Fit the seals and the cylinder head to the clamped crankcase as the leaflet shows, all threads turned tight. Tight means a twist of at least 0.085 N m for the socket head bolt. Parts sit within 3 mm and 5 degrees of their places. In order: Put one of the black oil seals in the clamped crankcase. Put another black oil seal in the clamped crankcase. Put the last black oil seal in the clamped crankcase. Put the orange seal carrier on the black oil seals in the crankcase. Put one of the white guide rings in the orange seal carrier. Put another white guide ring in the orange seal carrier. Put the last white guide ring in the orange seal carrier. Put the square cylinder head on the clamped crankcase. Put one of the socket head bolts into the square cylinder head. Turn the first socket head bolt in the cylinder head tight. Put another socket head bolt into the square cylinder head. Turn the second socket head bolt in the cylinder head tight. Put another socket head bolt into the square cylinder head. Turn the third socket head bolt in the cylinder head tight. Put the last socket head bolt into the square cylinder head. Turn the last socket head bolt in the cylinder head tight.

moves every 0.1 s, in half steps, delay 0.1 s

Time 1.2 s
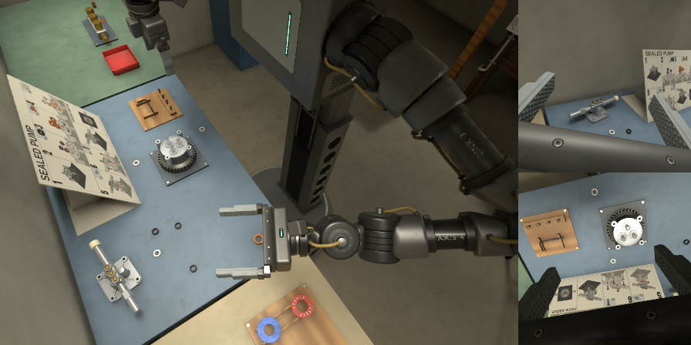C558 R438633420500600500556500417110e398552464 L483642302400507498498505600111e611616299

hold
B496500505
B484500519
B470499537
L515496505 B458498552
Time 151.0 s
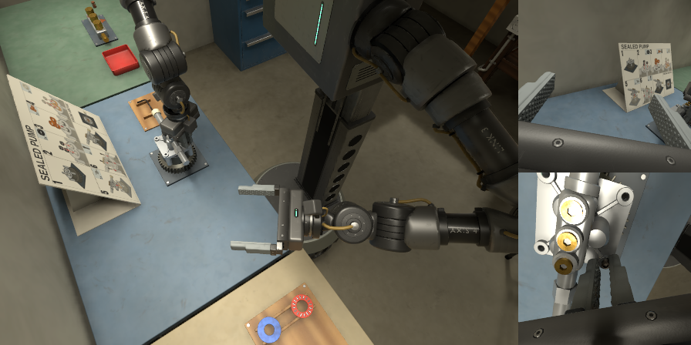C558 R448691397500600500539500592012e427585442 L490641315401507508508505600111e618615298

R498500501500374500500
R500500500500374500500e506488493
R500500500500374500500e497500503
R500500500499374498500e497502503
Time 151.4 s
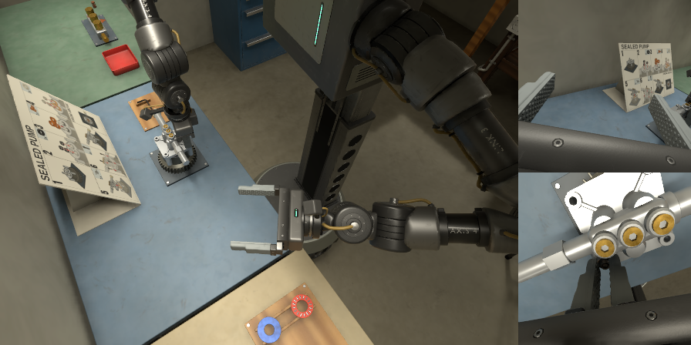C558 R448691397500600500444500583012e429581439 L490641315401507508508505600111e617615298

R498500501500372500500e497500503
R500500500500372500500
R501500502500372500500e500498500
R500500500500374500500e497500503
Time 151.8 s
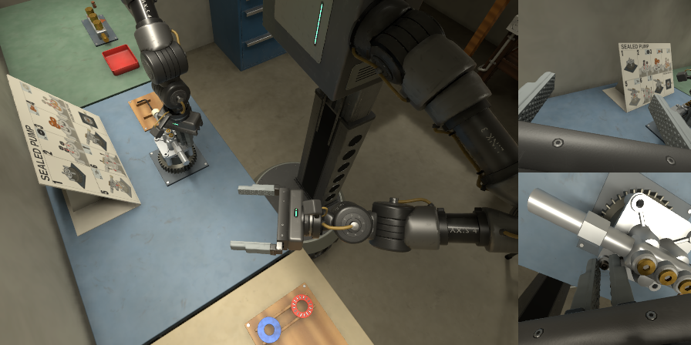C558 R448691397500600500400500508012e429580439 L490641315401507508508505600111e617615298

R500500500499372498500e494508507
R500500500500374500500
R498500501500374500500e500500500
R500500500500374500500
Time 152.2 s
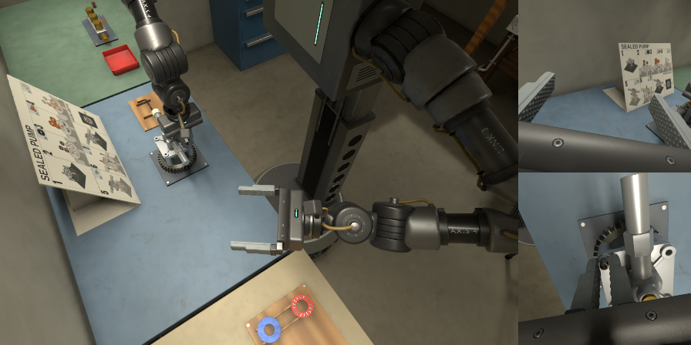C558 R448691397500600500432500427012e429580439 L490641315401507508508505600111e617615298

R502500499499372498500
R500500500500374500500
R500500500500398500488
R500500500500448500500
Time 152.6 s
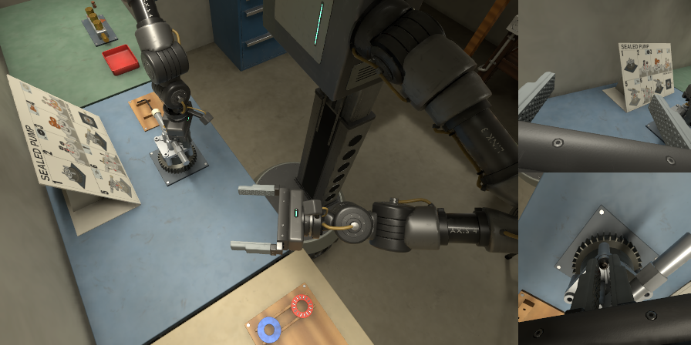C558 R448691397500600500513500401012e431577437 L490641315401507508508505600111e617615298

hold
hold
R500498500500526500500
R500498500500572500500
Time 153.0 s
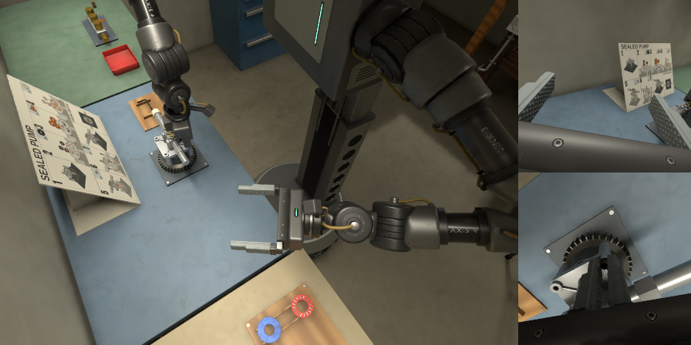C558 R448691397500600500525500403009e431577437 L490641315401507508508505600111e617615298

R500498500500606500500
R500500500498620501500
R502500499498622501500
R501500497500622500500
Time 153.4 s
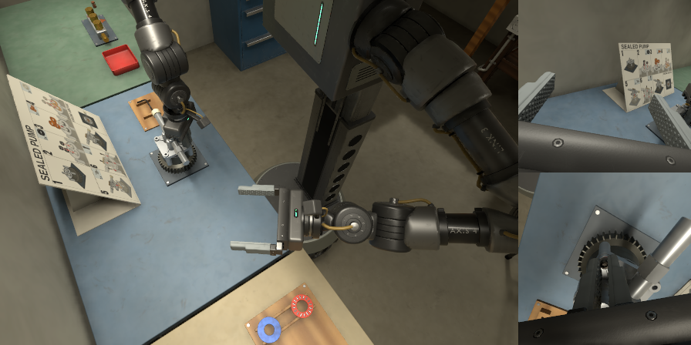C558 R448691397500600500455500411009e428582440 L490641315401507508508505600111e617615298

R499500498500622500500
R499500498500624500500e490522513
R498500501498622501500
R498500501500622500500
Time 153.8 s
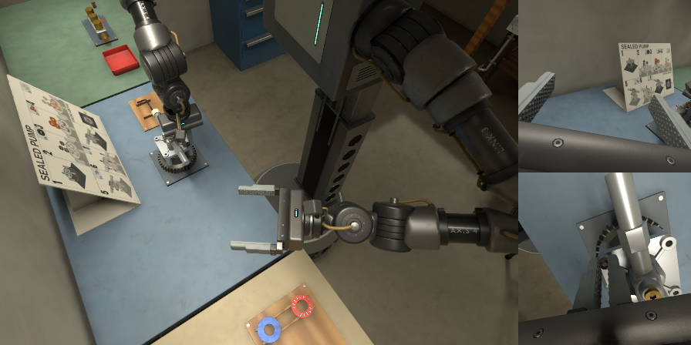C558 R448691397500600500406501466009e426586442 L490641315401507508508505600111e617615298

R500500500500622500500
R500500500500624500500
R500502500501624502500
R501502502502622499500
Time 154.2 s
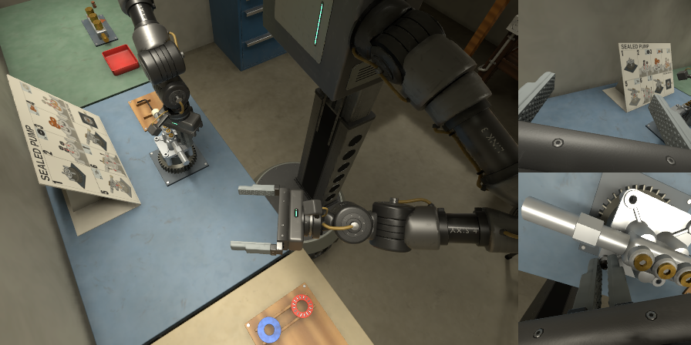C558 R448691397500600500413500549009e424592445 L490641315401507508508505600111e618615298

R500502500499622498500e496522510
R502502499500620500500e499514503
R502502499500622500500e501502497 Le501504502
R502502499500622500500
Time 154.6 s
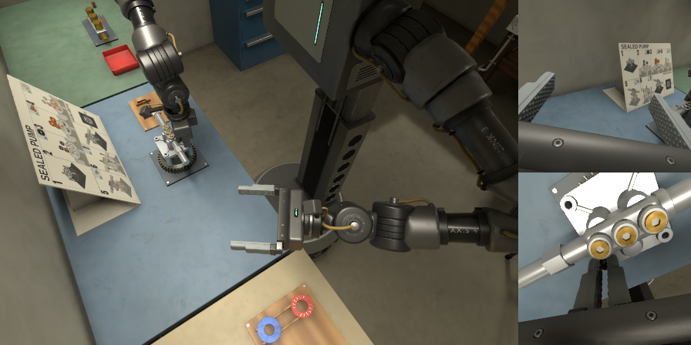C558 R447691397500600500491500600009e424597446 L490642315401507508508505600111e617615298

R502502499499624498500e499498503
R502502499499622498500
R499502498500622500500e501498497
R499502498500622500500e501498497
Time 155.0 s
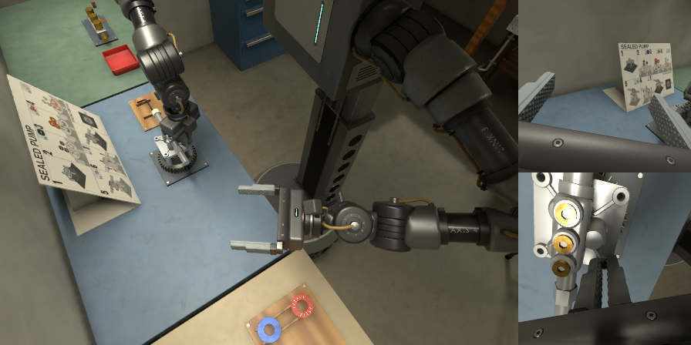C558 R448691397500600500570500572008e424597447 L490641315401507508508505600111e618616299

R499502498500608500500
R500502500500582500500
R498502501500548500500
R500502500500522500500
